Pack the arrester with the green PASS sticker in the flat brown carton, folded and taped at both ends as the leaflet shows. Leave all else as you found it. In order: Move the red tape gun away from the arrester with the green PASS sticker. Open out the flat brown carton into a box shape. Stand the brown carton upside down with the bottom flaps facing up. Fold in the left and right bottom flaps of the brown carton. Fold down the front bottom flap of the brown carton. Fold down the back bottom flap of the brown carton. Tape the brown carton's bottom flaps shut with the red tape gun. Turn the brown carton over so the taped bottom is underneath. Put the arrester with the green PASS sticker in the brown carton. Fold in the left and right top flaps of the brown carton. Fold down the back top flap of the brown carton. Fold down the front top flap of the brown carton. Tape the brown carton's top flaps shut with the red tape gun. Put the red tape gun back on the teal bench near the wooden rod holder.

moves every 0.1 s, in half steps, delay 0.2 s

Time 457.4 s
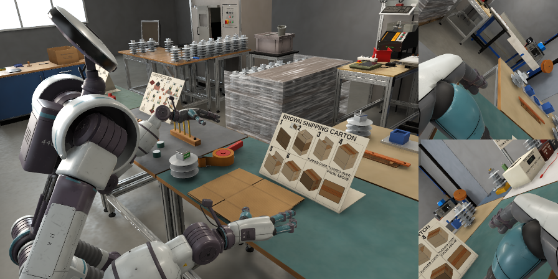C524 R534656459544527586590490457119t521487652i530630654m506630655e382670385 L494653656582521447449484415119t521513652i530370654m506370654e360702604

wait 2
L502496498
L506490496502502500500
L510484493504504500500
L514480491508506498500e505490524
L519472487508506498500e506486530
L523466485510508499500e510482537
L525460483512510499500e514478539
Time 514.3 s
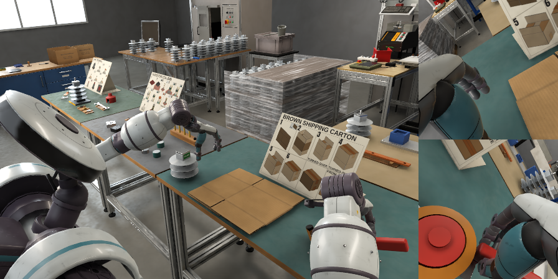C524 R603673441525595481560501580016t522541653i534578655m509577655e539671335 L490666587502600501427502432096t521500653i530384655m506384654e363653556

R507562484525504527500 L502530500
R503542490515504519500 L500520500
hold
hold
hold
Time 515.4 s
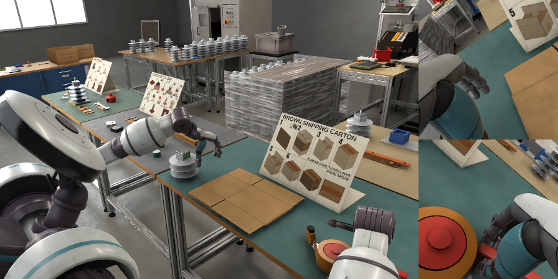C524 R604688438501600501563499578018t521539653i534577655m509577655e533680329 L490673587502600501427502432096t521500653i530384655m506384654e361656555

R494414508i500501500m500501500
R476408531500504498500t500496500i500505500m500505500
R457434560500508500500t500492500i500508500m500507500
R442468583500512500500t501490500i500510500m500509500
R437490591500512500500t501489500i500510500m500510500
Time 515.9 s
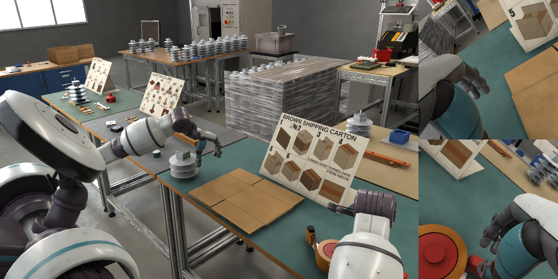C524 R601673441501600501564498577026t520536653i534582655m509582655e538675336 L490673587502600501427502432096t521500653i530384655m506384654e361656555

R435504593500514500500t501489500i500510500m500511500
R433502593500514500500t500489500i500510500m500511500
R433504593500514500500t500489500i500511500m500510500e500508578
R433506593500512500500t500489500i500511500m500510500e498506580
R433506593500512500500t500488500i500511500m500510500e494506584
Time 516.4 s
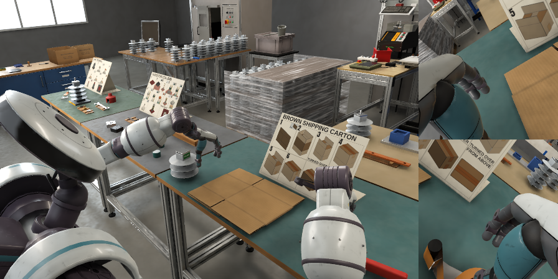C524 R587671461501600501572499569056t521521653i534597655m509597655e538677351 L490673587502600501427502432096t521500653i530384655m506384654e361656555

R433506593500514500500t500488500i500510500m500511500e490508588
R433504593500514498500t500490499i500509499m500510499
R433506591500514500500
R433506591500512500500t500497500
R438504587500512498500
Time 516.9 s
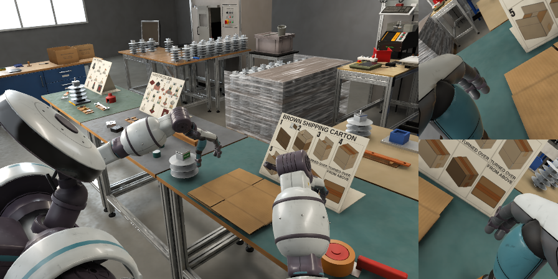C524 R571672484501600501580499560091t521503653i534614655m509614655e537679372 L490673587502600501427502432096t521500653i530384655m506384654e361656555

R459502556500508498500
R483502523
R500500500500500500500
R502500498 L502498498
hold
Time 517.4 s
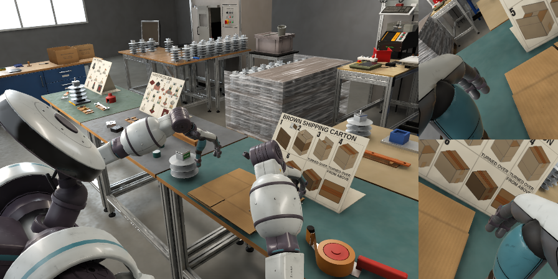C524 R559673501501600501584499554097t521500653i534616654m509617654e533679389 L490673587502600501427502432096t521500653i530384655m506384654e361656555

Re513482489
Re529458473
Re540440464
Re538436462
Re536432464
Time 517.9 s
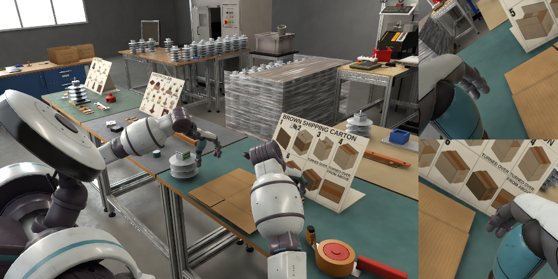C524 R559673501502600500584498554097t521500653i534616654m509617654e537672385 L490673587502600501427502432096t521500653i530384655m506384654e361656555

Re534430466
Re530430469
R502498498e527428471
Re523428475
Re521426477
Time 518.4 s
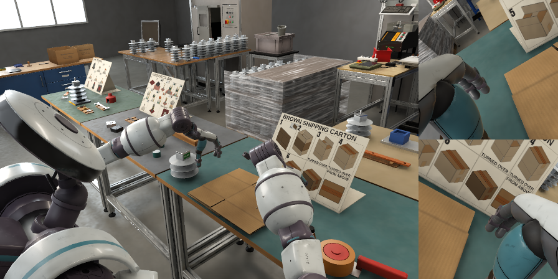C524 R558673501502600500584498554097t521500653i534616654m509617654e544659378 L490673587502600501427502432096t521500653i530384655m506384654e361656555

Re517426481
Re515424481
Re513424485
Re511422485
Re507424488
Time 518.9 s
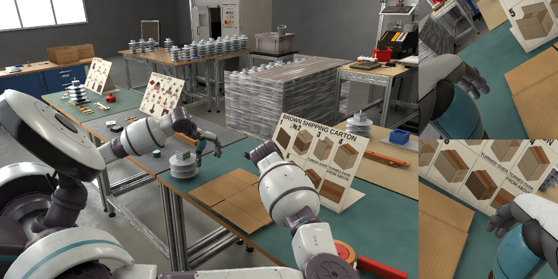C524 R559673501501600500584499554097t521500653i534616654m509617654e549640373 L490673587502600501427502432096t521500653i530384655m506384654e361656555

R502496500e502424494
Re500440496
hold
hold
hold
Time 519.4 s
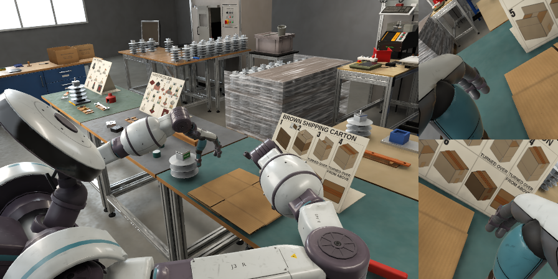C524 R559673501501600500584499554097t521500653i534616654m509617654e550621371 L490673587502600501427502432096t521500653i530384655m506384654e361656555

hold
R500500498
hold
Le496482506
Le487460511
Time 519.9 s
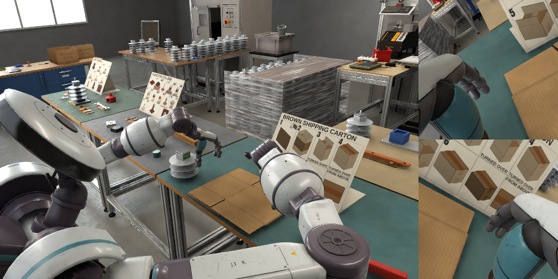C524 R559673501501600501584499554097t521500653i534616654m509617654e550621371 L490673587502600501427502432096t521500653i530384655m506384654e361656555

Le483452511
Le484452509
Le486450509
Le486448509
Le488450507
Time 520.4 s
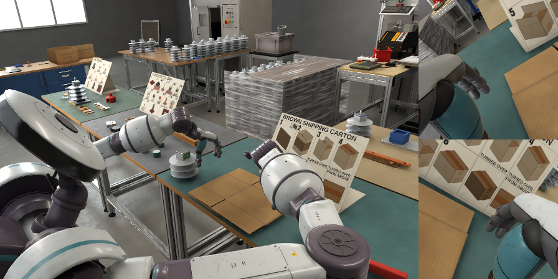C524 R559673501501600501584499554097t521500653i534616654m509617654e550621371 L490673587502600502427502432096t521500653i530384655m506384654e358645558

Le490452505
Le492456504
Le494454504
L500500500e492458502
Le494458502
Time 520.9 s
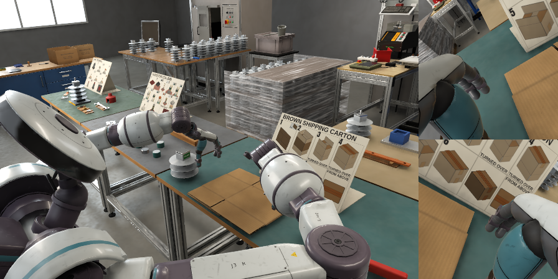C524 R559673501501600501584499554097t521500653i534616654m509617654e550621371 L490673587502600502427502432096t521500653i530384655m506384654e355635559

Le494454502
Le498458502
Re500494500
hold
hold
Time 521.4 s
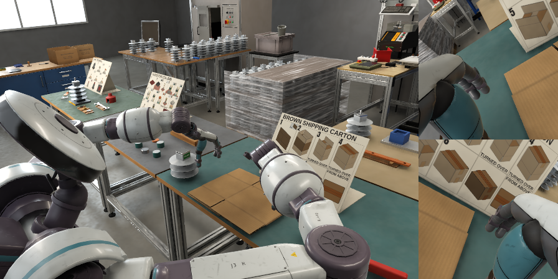C524 R559673501501600501584499554097t521500653i534616654m509617654e550621371 L490673587502600502427502432096t521500653i530384655m506384654e354623559

hold
hold
R500506500 L500506498
R498540496 L500540492
R496576492 L499576488
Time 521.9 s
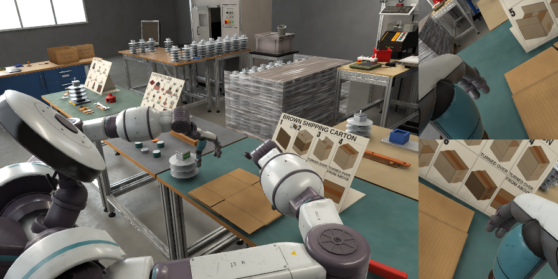C524 R559673501501600501584499554097t521500653i534616654m509617654e550621371 L490673587502600502427502432096t521500653i530384655m506384654e354623559

R498592494e500540496 L501592488e500528500
R498580500e500532500 L503578490e502520498
R498560502e498526506 L504558492
R496542502e498524506 L502542494
R498524500e500510500 L500524496
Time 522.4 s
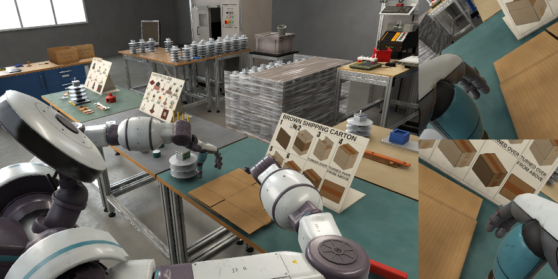C524 R558689500501600500584499554097t521500653i534616654m509617654e550628370 L490688585502600501427502432096t521500653i530384655m506384654e354628559

hold
hold
L500504502500500500500
Rt501500500
Rm499499501 L500504500
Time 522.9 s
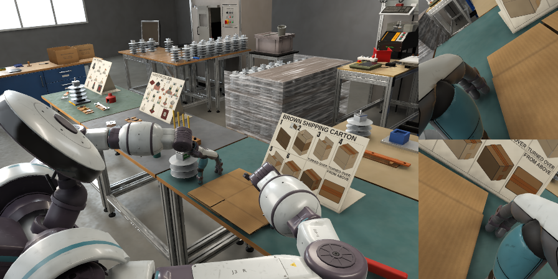C524 R558693500500600501584499554097t521500653i534616654m509617654e550630370 L490694584502600501427502432095t521500653i530384655m506384654e354630559

R494506508 L506504492t500501500
R483502521 L517502481
R479500525t501500500 L521500477
Rm501499500 L513500487t502501500
L504500494
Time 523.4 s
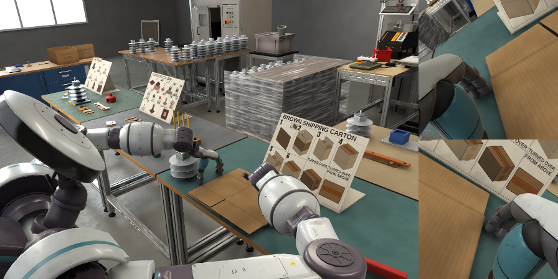C524 R557693502501600501584499554097t521500653i534616654m508616655e550630372 L492694582501600501427502432096t520501653i530384655m506384654e356630559

R496500504i501500501 Lt505500500
R496500506500500500500t504499500
Rt505499500i502499501 Lt506500500
Ri502499500m500501500 Li502500500
R498500500t506499501 L506500492t507500501
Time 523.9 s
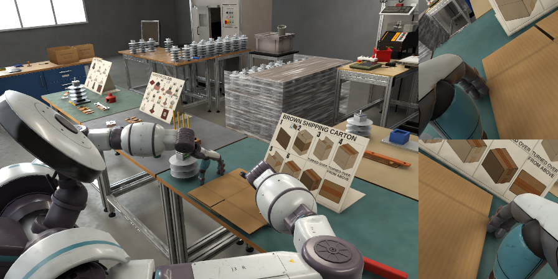C524 R555693503501600500584499554096t518500653i532617655m509616655e550631374 L493694581501600502427502432097t518501653i529384655m506384654e357631559

R513498481t507499501 L519498473
R528496459i502499500 L534496452t508500501
R539496444t505499500i501500500e505494440 L547498436e544498502
R541498442t503504500i500498500m500498499e505492438 L549498434t509500500i502500499e548496500
R541496442t502509501i500496501m500496500e503492438 L547500434e550498501
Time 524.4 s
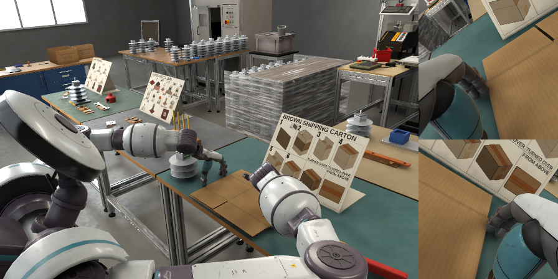C524 R559693498502600500584499554097t520499654i533616655m509616655e550631370 L496693576502600501427502432097t519501653i529384655m506384654e359631559

R539500444t502511501i500494501m500495500e501500440 L545502436t508499500
R539500444t503506500i501496500m500498500e499500440 L545504436
R537504448t503501500i501499500e499498446 L543506440i502500501
R524502465t503497500m500502500 L528506457i502501501
Rt503497500i501500500m500502500
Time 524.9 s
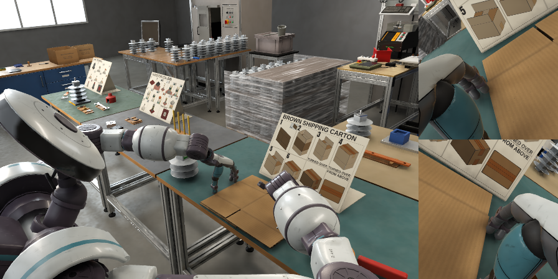C524 R570693483502600500584499554085t518507654i533614655m509612654e551630354 L507693561501600502427502432097t522500653i530383654m506384654e371630559

Rt503496500i501501500m500502500 Lt506500501
Rm500502500
hold
R498500504502500502500t504496500 L502504496494500496500
R496494504504500502500 L500500498485500487500i501502501
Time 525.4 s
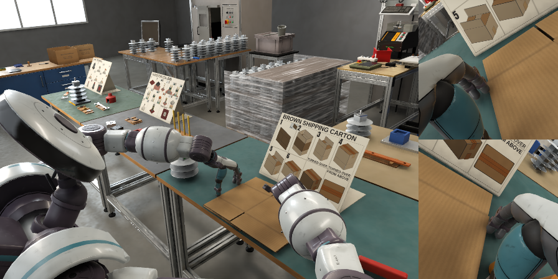C524 R572693480501600500584499554090t518505653i532614655m509615654e551630349 L509693557501600501427502432096t522500654i530383654m506384654e375631559

R496490504506500504500 L498496500475500481500t505500500
R494484504506500504500 L498490500471500477500
R494482504506498504500 L498488500471500477500t503500500i501500500
R496484502506498504500 L496488502471500475500t502500500i499500500
R496486500508500506500 L496488502471500477500
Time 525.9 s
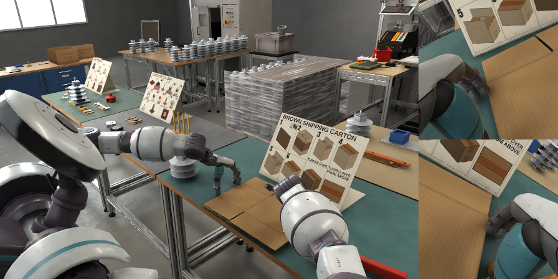C524 R572691480499600503585499553091t517504653i532614655m509615654e551630348 L509692557513598486427500432096t520501653i531385655m506384654e368633559

R496486500 L496488502471498477500e458508498
R496484500506500504500 L498488502469498476500t506499500
R496484502506500504500m500501500 L496490502469498476500t508498501
R496478502506500504500 L498484500475498481500t509498501
R494470504e500486496 L500476494t510497501
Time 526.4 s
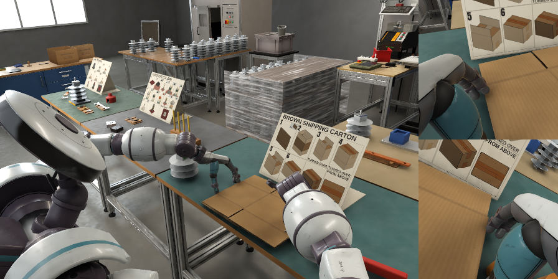C524 R571688479495600508584500554091t518504653i533614655m509615654e550630345 L509689557531588463426498433098t517502652i530384655m506384654e357636559

R492462506504500502500e500480498 L504464492t511497501
R490460505 L505460488t512497501
R490462505 L507460488t514496501i500499499
R488462507502500502500 L507462486t515495501
R488468507 L507470488t517494502
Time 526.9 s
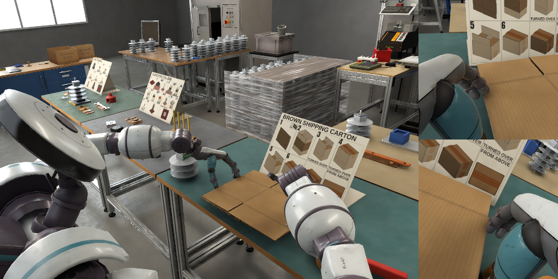C524 R571680479493599510585500553091t515504653i532615655m509616654e550626343 L508681556536583456425497434099t515503652i530384655m506384654e353636558

L507482490t518493502
L508494492498494498500t520492502
Lt521492502
Lt522491502
R490496507504498502500 L507496490t523491502
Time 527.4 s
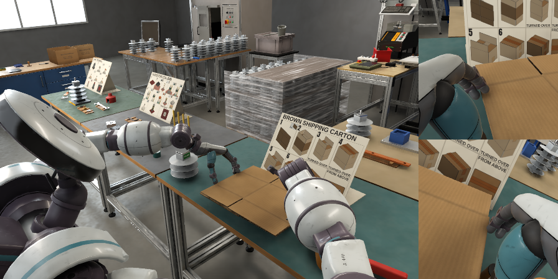C524 R570676479493599511585501553091t514505653i531615655m509616654e550625343 L508677556536582456425498434100t515503652i530383654m506384654e353635559

R484484509515498511500 L509484482t524490501
R480474509527498521500 L513472473t524490501
R476468509535498526500e492514454 L516462467t526489501
R474468509535498526500 L516462465t528487502
R467470514535498526500 L516462463t531486502i500501501
